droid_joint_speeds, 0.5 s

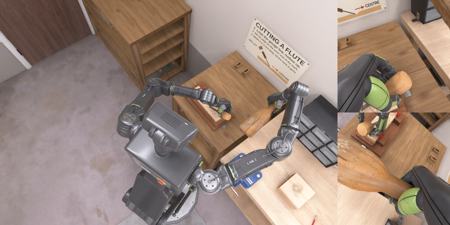R joints 101 34 -97 49 110 -91 -57, 579 -310 1094, -18 -37 -91, 27 88 -40, 0, tips 15 46 121, 22 49 125, 5 43 122, -12 47 122, -27 47 108. L joints 65 17 -72 99 49 -68 70, 467 -105 985, -20 -37 -91, -95 30 9, 32, tips 9 -22 124, 21 -69 125, 4 -69 125, -12 -68 122, -27 -67 109. Torso joints 479. Base. Camera -173 -203 2278, 33 26 -91, 59 -81 -2

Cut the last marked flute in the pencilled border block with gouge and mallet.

[0.00, 0.02, 0.00, 0.02, 0.00, 0.00, 0.00, 1.00, 0.000, 0.000, 0.000, 0.000, 0.000, 0.000, 0.000, 0.000, 0.000, 0.000, 0.000, 0.000, 0.000, 0.000, 0.000, 0.00, -0.01, 0.00, 0.00, -0.01, -0.01, 0.01, 0.82, -0.008, 0.002, 0.001, 0.000, 0.002, 0.000, -0.001, 0.002, -0.001, 0.000, 0.000, 0.000, 0.000, 0.000, 0.000, 0.000, 0.001, 0.001, 0.001]
